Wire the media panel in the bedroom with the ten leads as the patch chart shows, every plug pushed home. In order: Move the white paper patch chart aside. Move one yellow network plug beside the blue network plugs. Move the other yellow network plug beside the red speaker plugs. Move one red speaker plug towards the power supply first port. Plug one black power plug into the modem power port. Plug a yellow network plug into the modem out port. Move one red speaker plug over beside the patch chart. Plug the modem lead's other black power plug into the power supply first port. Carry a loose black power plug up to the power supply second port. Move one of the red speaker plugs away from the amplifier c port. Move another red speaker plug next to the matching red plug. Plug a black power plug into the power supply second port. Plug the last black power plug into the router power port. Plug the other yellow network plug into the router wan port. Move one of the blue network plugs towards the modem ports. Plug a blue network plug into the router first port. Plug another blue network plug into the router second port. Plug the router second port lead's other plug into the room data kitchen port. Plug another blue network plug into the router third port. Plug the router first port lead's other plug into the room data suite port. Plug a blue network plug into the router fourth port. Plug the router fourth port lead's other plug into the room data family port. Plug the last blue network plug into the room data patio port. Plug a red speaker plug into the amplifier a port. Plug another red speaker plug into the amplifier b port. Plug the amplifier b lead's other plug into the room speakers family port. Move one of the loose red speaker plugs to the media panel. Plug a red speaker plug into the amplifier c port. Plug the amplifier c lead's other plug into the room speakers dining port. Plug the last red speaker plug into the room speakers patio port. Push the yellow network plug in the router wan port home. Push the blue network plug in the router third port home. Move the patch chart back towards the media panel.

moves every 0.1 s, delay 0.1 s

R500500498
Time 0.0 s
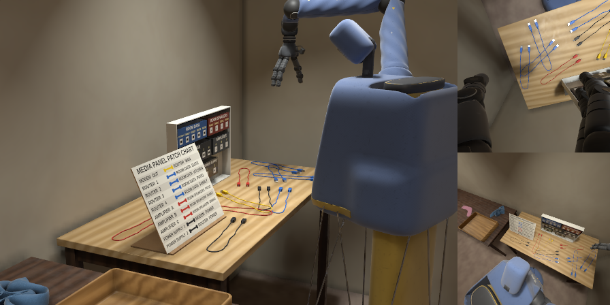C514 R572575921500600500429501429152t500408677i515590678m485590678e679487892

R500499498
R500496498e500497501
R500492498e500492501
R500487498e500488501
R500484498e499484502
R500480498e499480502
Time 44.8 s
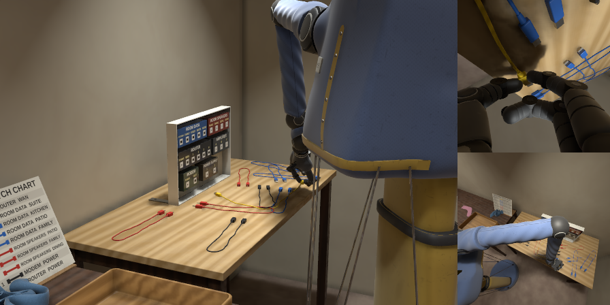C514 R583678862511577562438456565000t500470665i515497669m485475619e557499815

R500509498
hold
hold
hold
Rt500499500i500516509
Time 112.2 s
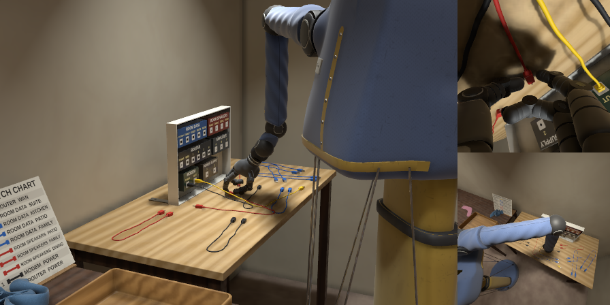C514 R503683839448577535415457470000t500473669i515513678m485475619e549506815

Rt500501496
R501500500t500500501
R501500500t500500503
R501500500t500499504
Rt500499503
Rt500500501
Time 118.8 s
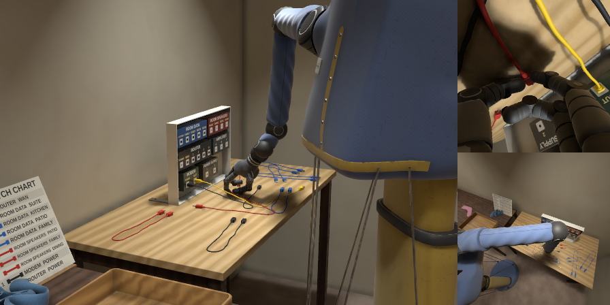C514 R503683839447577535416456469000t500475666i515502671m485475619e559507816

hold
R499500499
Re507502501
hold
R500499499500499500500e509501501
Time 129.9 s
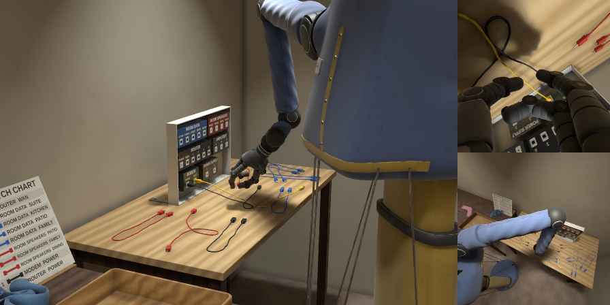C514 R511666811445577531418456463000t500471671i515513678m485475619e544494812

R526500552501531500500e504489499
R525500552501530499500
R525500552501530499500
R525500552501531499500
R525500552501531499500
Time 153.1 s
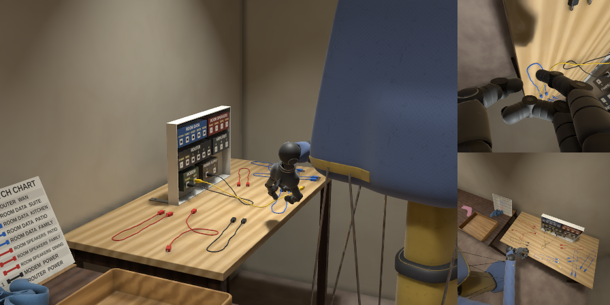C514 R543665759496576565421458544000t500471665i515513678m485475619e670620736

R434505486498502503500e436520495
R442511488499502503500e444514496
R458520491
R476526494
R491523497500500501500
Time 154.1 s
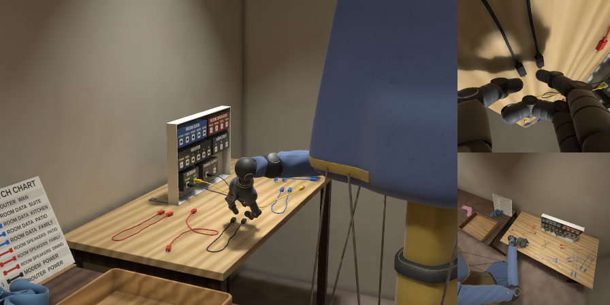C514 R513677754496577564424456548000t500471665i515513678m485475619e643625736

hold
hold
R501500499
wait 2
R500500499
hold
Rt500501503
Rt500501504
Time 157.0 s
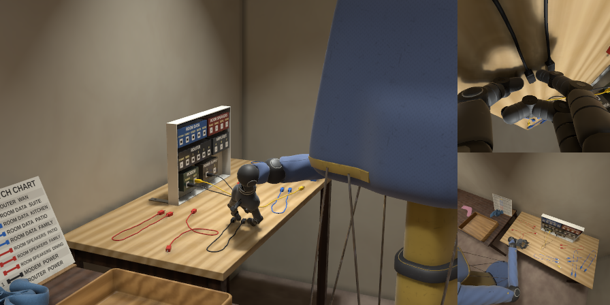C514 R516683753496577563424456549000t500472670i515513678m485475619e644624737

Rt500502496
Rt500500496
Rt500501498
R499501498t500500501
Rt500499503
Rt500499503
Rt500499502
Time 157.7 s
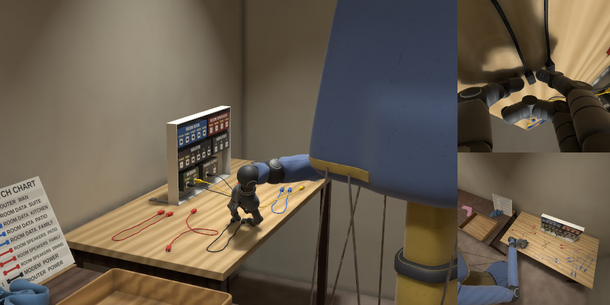C514 R515684753496577563424456549000t500472669i515513678m485475619e644624737

Rt500501500
Rt500502496
R500501499t500501496
R500501499500499501500t500501497
R501501499t500499502
R501501499500500500500t500498503
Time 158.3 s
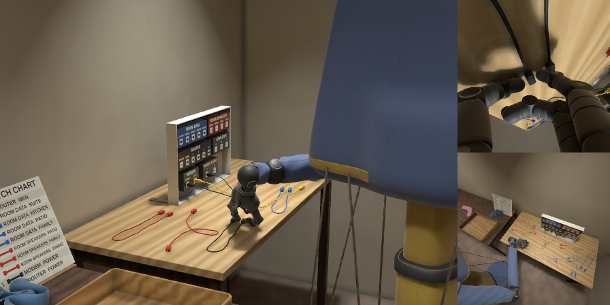C514 R516684753495577563424456548000t500474666i515513678m485475619e645624737

Rt500498503
Rt500499502
Rt500501500
Rt500502497i500487493
Rt500502495i500480489
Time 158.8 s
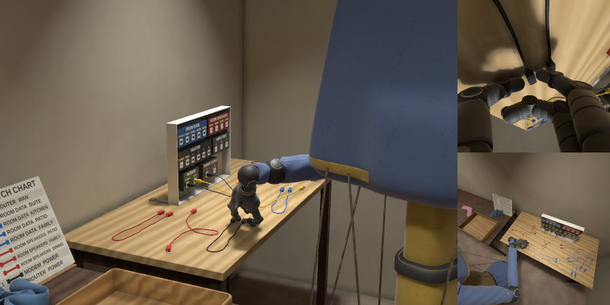C514 R516684753496578563424456549000t500474668i515512678m485475619e644625737

Rt500501497i500481489
Rt500501500i500480487
Rt500504500i500478485
Rt500508499i500478485
Rt500512497i500479484
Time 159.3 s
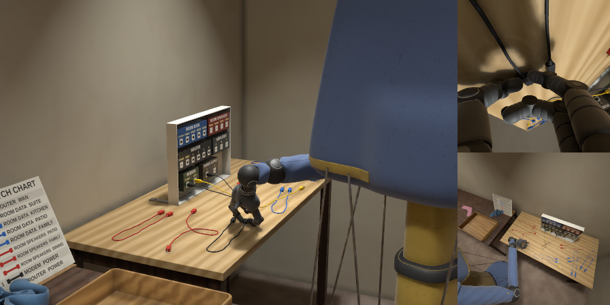C514 R516684753496578563424456549000t500471667i515498670m485475619e644624737

Rt500516495i500479484
Rt500519493
hold
hold
hold
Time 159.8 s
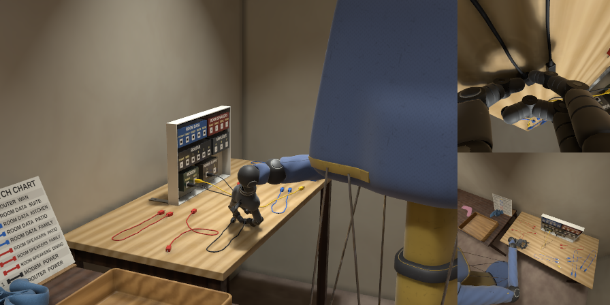C514 R516684753496578563424456549000t500474667i515501671m485475619e644624737

hold
Re501496504
Re500493508
Re499493508
Re498494508
Re497493508
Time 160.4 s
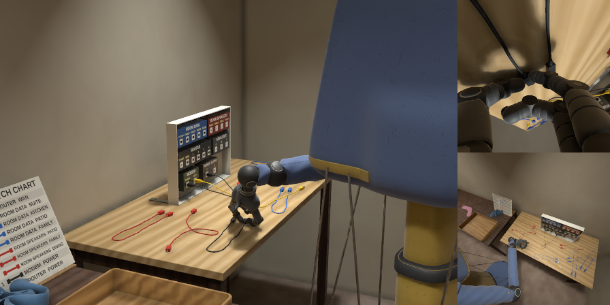C514 R516684753496578563424456549000t500474667i515501671m485475619e644622740

R500501498e496493507
Re495493507
Re494494507
Re493495507
R500500498500500500500e492494507
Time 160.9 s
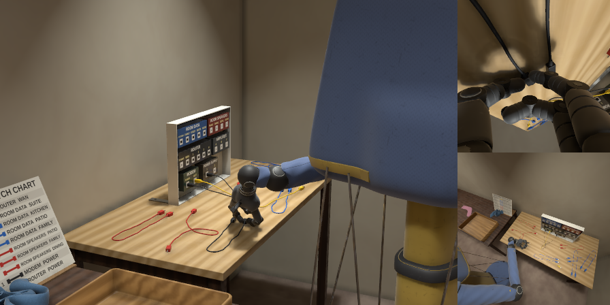C514 R516684753496578563424456549000t500474666i515501671m485475619e641618744

Re491494506
Re490494506
R499501498e488494506
R499499498e488493507
R500488498
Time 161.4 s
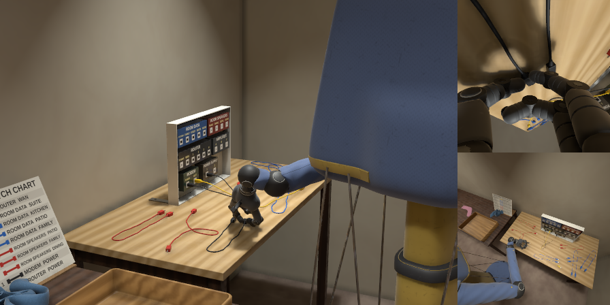C514 R516684753495578563424456549000t500474666i515501671m485475619e634613749

R500473499
R506458503500498499500
R513449507500496499500
R526451515500493499500
R536459521501490499500e555487506
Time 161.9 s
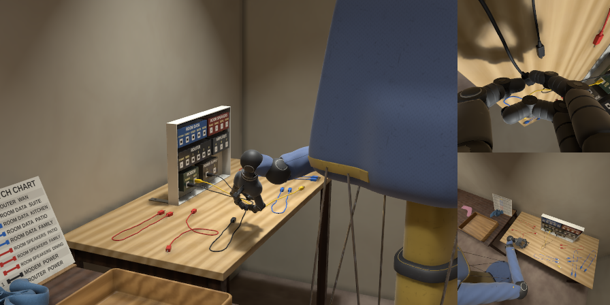C514 R519665755493578563422457545000t500474666i515501671m485475619e642604757

R539470523501489499500e559494498
R533477522501490499500e553502489
R529482520501491498500e547511480
R523485520502492499500
R519488520502493499500
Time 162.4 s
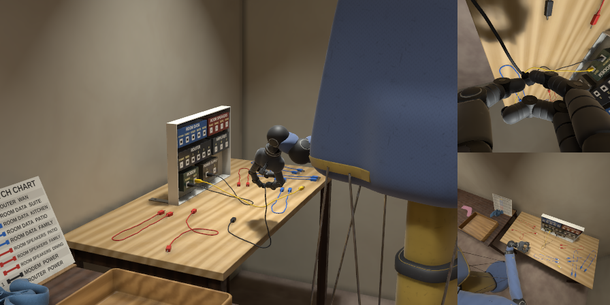C514 R536651767483578560414459530000t500474666i515501671m485475619e668607750

R516490520502493499500
R515491520502494499500
R514492520503495500500
R512493519503496500500
R510496517503496499500
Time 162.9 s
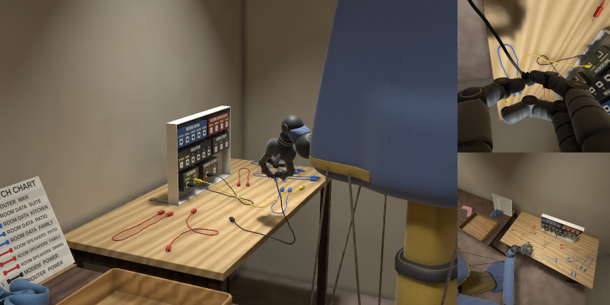C514 R543645776477578558411459520000t500474666i515501671m485475619e674624729

R508497517503496499500
R508497517502497499500
R508498516502497499500
R508497517502497499500
R508498516502497499500
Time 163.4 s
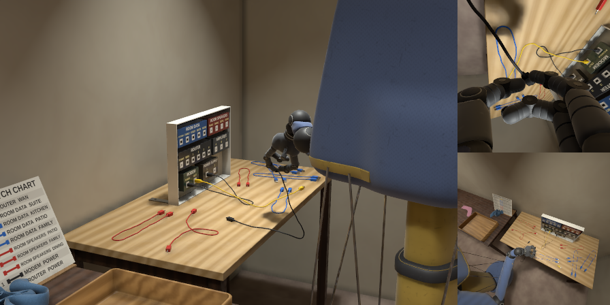C514 R547642786472577557409459511000t500474666i515501671m485475619e657648690

R508497517502497499500
R508498517502497499500
R507498517502496499500
R507498517502496499500
R507497517501497499500
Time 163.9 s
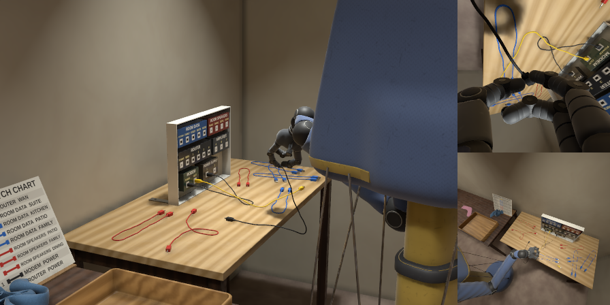C514 R550640795468577555408460503000t500474666i515501671m485475619e628654668

R508496520501496499500e453496497
R511494529502494499500e433490500
R511493536501492499500e425484506
R512491541501490498500
R515490545502489498500
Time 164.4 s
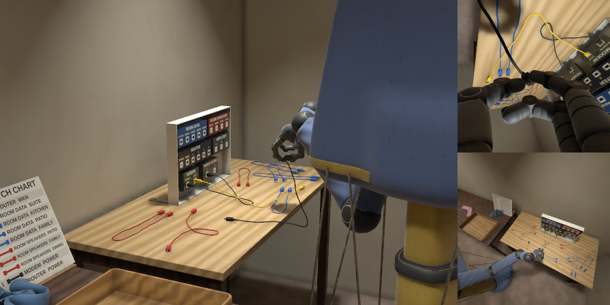C514 R554637808463576553408460493000t500474666i515501671m485475619e599650665

R515490548502489498500
R508493550502487498500
R499499550502486498500
R479511541502486498500
R463523531502486498500
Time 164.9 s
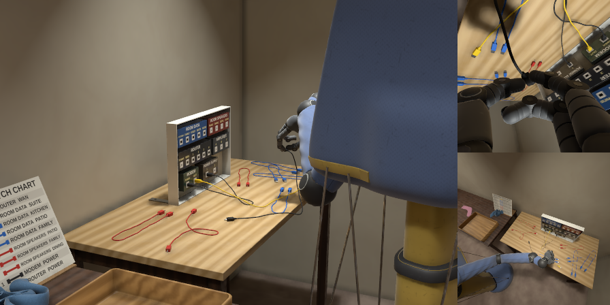C514 R558633834453576545412463471000t500474666i515501671m485475619e571634686

R453529524503486499500
R451529522503487499500
R451530522502487499500
R453530524502487499500
R452529524503487500500
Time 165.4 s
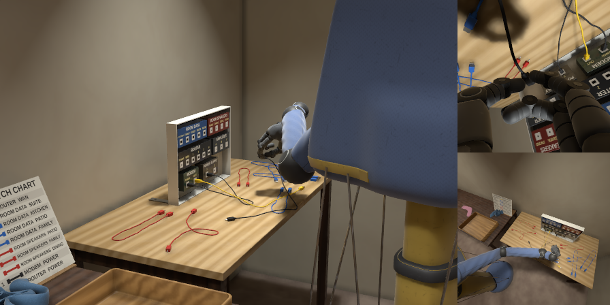C514 R533648851444576533423466446000t500474666i515501671m485475619e555618701

R450526523503488500500
R447514523502492500500e496476533
R445504524501496500500e496474533
R445503523e496473532
R450511521e499475531
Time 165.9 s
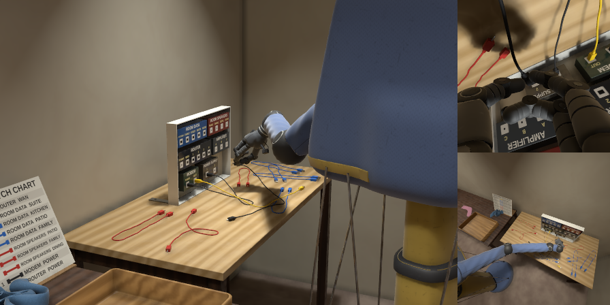C514 R509656863439575525432467434000t500474666i515501671m485475619e553608714

R463521513e502482525
R479528507e506489518
R490526501
R494518499
R497510498
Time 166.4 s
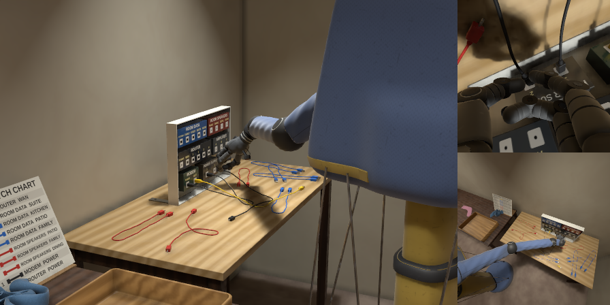C514 R492666871439575525432467434000t500474666i515501671m485475619e553600725

hold
hold
hold
hold
hold
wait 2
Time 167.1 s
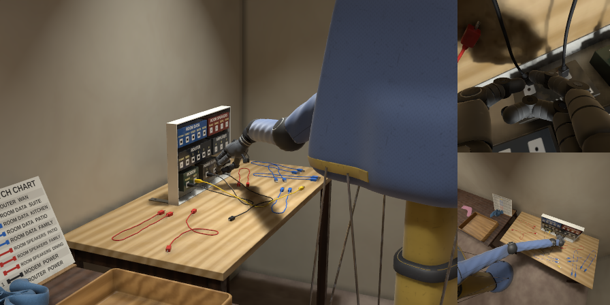C514 R491669871439575526432468434000t500474666i515501671m485475619e554600725

R501499498
hold
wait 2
R500499502501501499500
R500497504502502499500
R500496505502502499500
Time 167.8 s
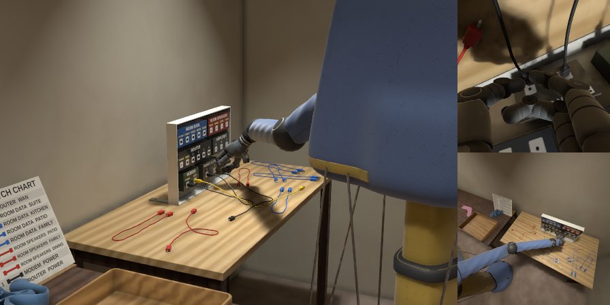C514 R492668872440576527431469435000t500474666i515501671m485475619e554600725

R500497505501502499500
R499498504501502499500
R497499501
R496500500
R496499501
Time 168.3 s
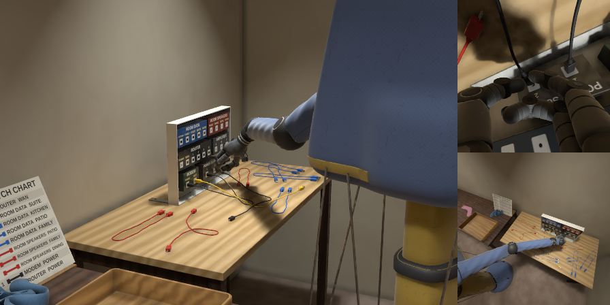C514 R491668874442576530429470436000t500475667i515500670m485475619e554599726

R496499501500500499500
R495498501
R496498501501500502500
R498498501503499506500
R499498501505499509500
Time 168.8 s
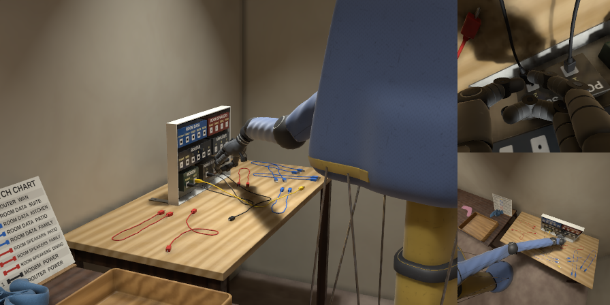C514 R490668874441575530429470436000t500474668i515499668m485475619e555599727

R499498500505499509500
hold
R499498499502500502500
hold
hold
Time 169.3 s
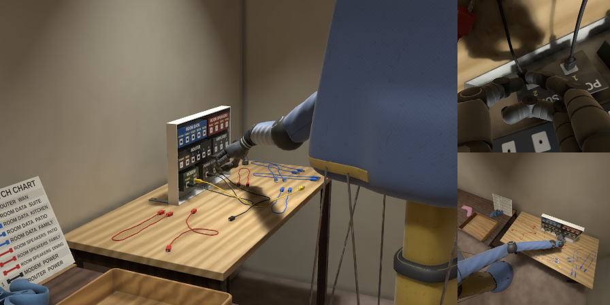C514 R490668875434568533433467434000t500472669i515496666m485475619e552599724

hold
hold
R497498500500500501500
R495498501
R494498501500500501500
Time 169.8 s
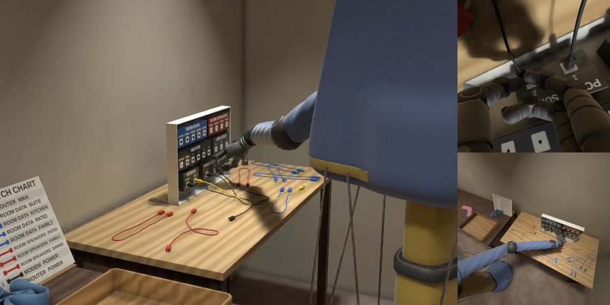C514 R489667875434567533433466434000t500471670i515490661m485475619e552599725

R495499501t500500501
R497499501t500495502
R497499500t500496502e502493510
R497499500
Rt500503499
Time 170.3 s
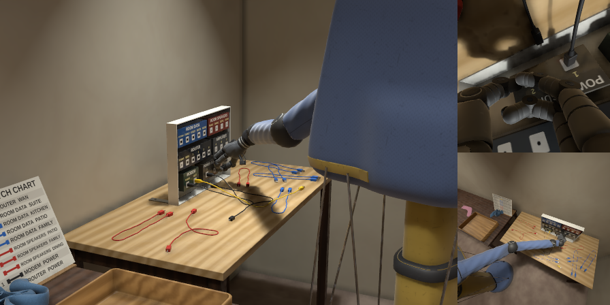C514 R487667876433567533433466434000t500470670i515482658m485475619e552597726

R501499498t500507495
Rt500506495
Rt500505496
R500500499t500502501
Rt500501502
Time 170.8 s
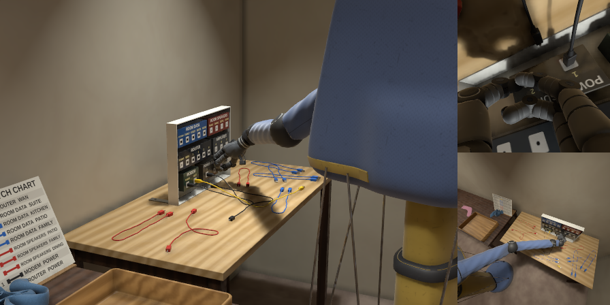C514 R487667876433567533433466434000t500471668i515481657m485475619e552597726

Rt500501502i500518513
Rt500501501i500522514
Rt500501501i500523514
Rt500503498i500517510
Rt500505495i500511507
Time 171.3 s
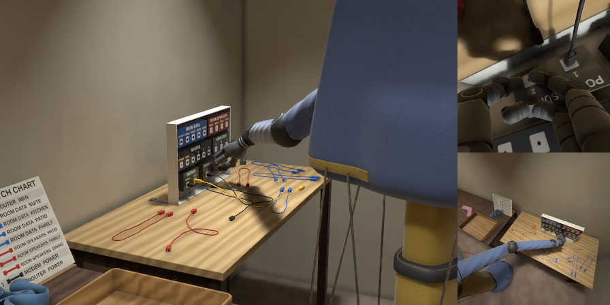C514 R487667876433567533433466434000t500472670i515505673m485475619e552597726

Rt500503495i500507505
Rt500501499i500512506
Rt500498503i500515507
Rt500497504i500518507
Rt500497503i500521507
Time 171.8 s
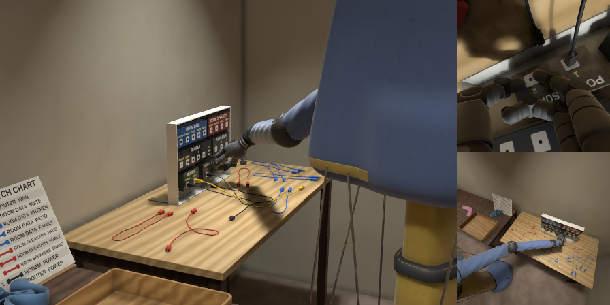C514 R488667876434567533433466434000t500474668i515508676m485475619e552597726

Rt500498502i500524507
Ri500526507
Ri500527507
Ri500527506
Re509502507
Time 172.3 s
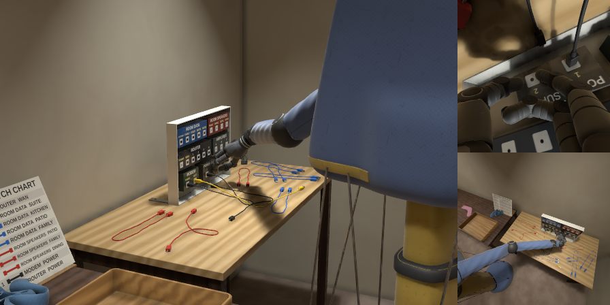C514 R489667876434567533433466434000t500471670i515512677m485475619e552598726

R494499498i500524506e515508507
Ri500521506e517509507
Ri500517506e517508508
Ri500514505e518507510
Ri500511505e519506511
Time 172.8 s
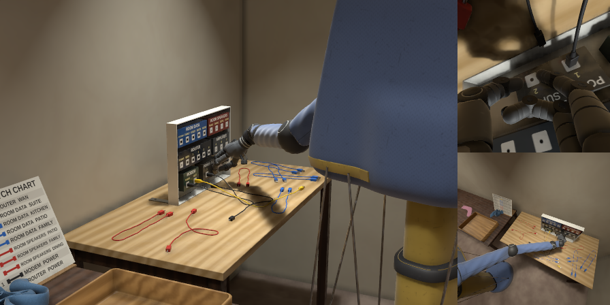C514 R489667876434568533433467434000t500471670i515513677m485475619e560604727

R495499499i500510505e519505512
Ri500510505e519504513
Ri500511506e520503514
Ri500512506e520501515
Ri500514506e521500516
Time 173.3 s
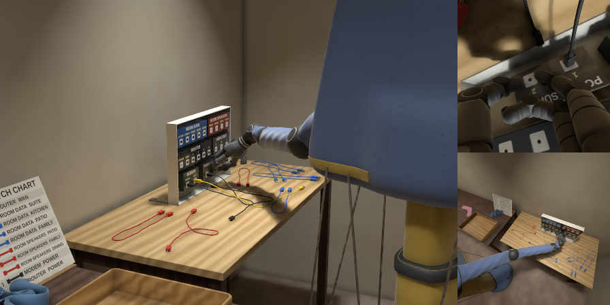C514 R488667876434568532433466434000t500471670i515510677m485475619e569609729

R496500501i500517506e521499517
Ri500519506e521498518
Ri500521506e521497518
Ri500522506e521496518
R495499501i500522505e520494518
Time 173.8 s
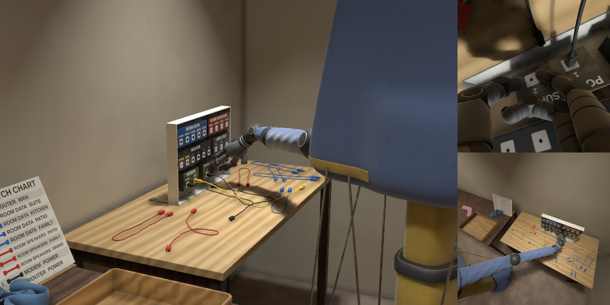C514 R489667876434568532433466434000t500471670i515512678m485475619e580611735

Ri500522505e519492518
Re519491519
Ri500519506e518490519
Ri500517506e517489519
R494498500i500514506e516488519
